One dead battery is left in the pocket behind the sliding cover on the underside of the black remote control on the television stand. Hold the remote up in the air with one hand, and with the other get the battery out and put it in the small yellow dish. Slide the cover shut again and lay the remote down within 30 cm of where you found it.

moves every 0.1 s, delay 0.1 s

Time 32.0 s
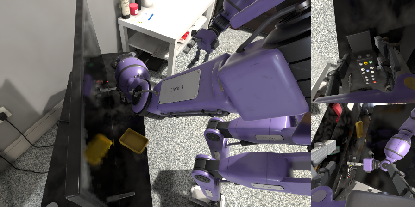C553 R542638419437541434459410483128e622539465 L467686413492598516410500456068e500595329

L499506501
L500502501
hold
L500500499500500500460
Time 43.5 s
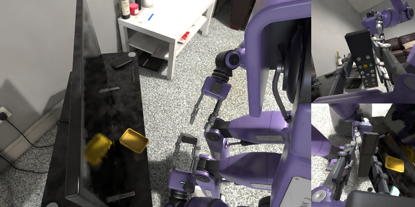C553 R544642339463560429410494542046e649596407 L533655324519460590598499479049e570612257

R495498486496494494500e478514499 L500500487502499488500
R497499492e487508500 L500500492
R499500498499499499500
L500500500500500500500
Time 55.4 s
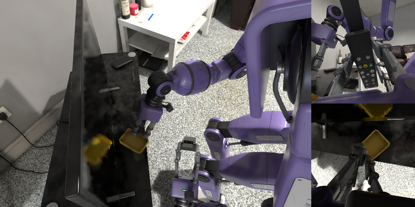C553 R487665342469592477495523597012e583618392 L533655319512456589597485480049e571611256

R491519501504513507500
R494515501503510506500
R497509500502506503500
hold
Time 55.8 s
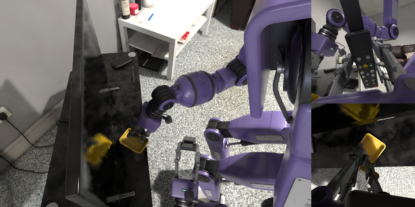C553 R483673343457590491514517598012e586619384 L533655319512456589597486480049e571611256

hold
R500500500
R500501500
R498505502499500498500
R497510503499500496500
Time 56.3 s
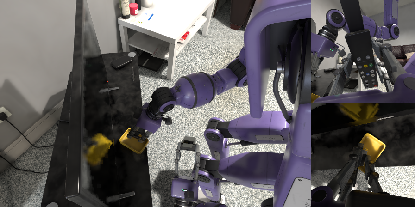C553 R483674343457590492515516598012e587619383 L533655319512456589597485480049e571611256

R496515504499500495500
R497518505499500494500
R496518506498500493500
R496517506498500493500
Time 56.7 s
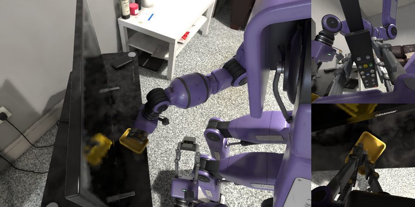C553 R481680344463592490516517597012e582619383 L533655319512456589597485480049e571611256

R496515505499500495500
R498512503499500496500
R499506501
R500502501500500499500
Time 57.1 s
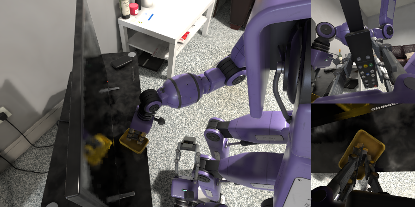C553 R480687347471595488518518597012e576618383 L533655319512456589597485480049e571611256

R500500500
hold
R500500500500500500510
hold
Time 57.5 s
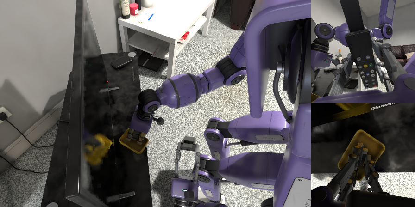C553 R480687347472595488518518597012e576618383 L533655319512456589597485480049e571611256

hold
hold
hold
hold
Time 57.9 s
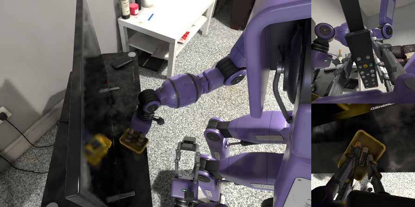C553 R480687347472595488518518597023e576618383 L533655319512456589597485480049e571611256

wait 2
R503489498501500504500
R506477497501499508500
R509469496501497510500
R510467497501495510523
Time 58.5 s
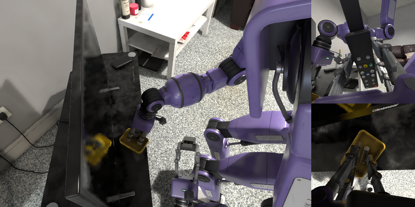C553 R481682346467594488516518597023e580619383 L533655319512456589597485480049e571611256

R510470497500491507500
R511474498498486504500
R513476498496483502500
R515477497495482501500
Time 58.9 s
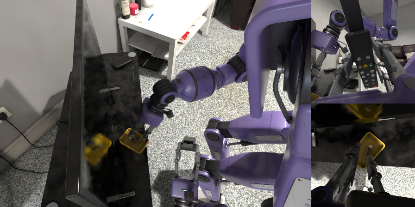C553 R486669345459589483501519598023e588619389 L533655319512456589597486480049e571611256

R515477495495481501500
R516477494495481501500
R517476493494482502500
R518476492494482503500
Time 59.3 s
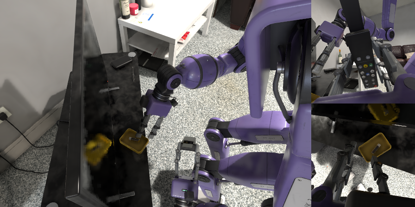C553 R493659343464587466474526593046e590617401 L533655319512456589597485480049e571611256

R518476490494482504500
R519475488493482504500
R521475486493482504500
R522475485493482505500
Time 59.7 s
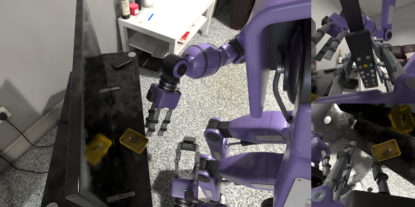C553 R501648338470581450449531580046e591614411 L533655319512456589597485480049e571611256

R522476483493483506500
R523475482493484507500
R524475481493484508500
R525475479493484508500
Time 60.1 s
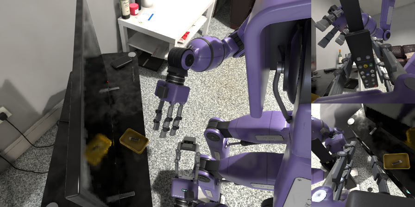C553 R510637331478573435428532561046e592611418 L533655319512456589597485480049e571611256

R525475477493484509500
R526475477494484509500
R526476476495485509500
R525477476495486510500
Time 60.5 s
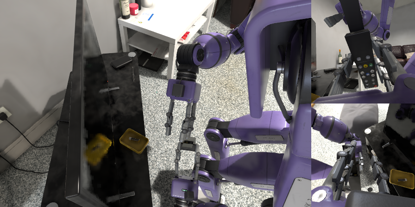C553 R520628323484565426413527542046e592609421 L533655319512456589597485480049e571611256

R522480478495488509500
R517484483496491507500
R510491490498495504500
hold
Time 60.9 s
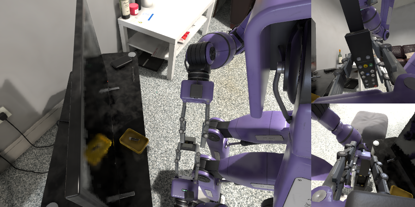C553 R530619313490558419404516523046e591610420 L533655319512456589597486480049e571611256

hold
R500500500
R500501499
R500507495
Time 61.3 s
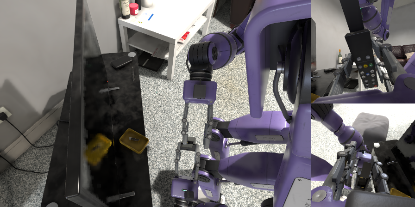C553 R532617311491557418403514520046e591610420 L533655319512456589597485480049e571611256

R500513491
R501515495
R503514502
R505517510
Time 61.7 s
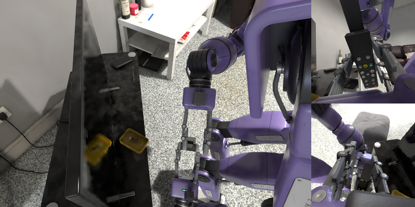C553 R532622309491557418403514520046e592611418 L533655319512456589597485480049e571611256

R506521515
R506524516
R506523516
R505520514
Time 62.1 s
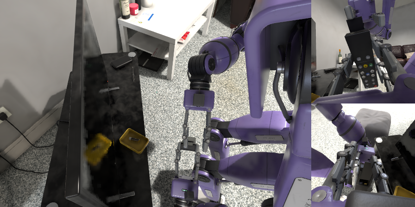C553 R534630314491557418403514520046e598608423 L533655319512456589597485480049e571611256

R505517512e512495506
R504515510
R504517511
R504515510
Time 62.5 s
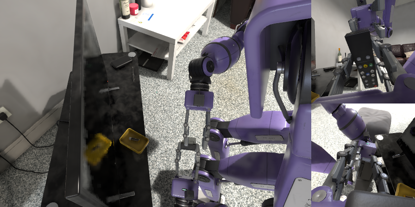C553 R536636318491555417403513519046e603605427 L534656320512458590597485480049e571611256

hold
R503512507
hold
R502510506
R500500500
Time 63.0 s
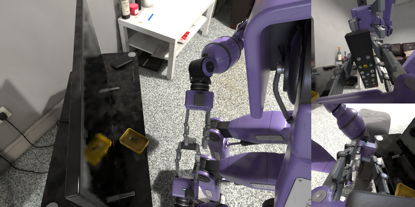C553 R536637319490554416403512519045e604605428 L534657320512459591597484480049e571611256

R497489495
R497480502
R498476511
R500484510
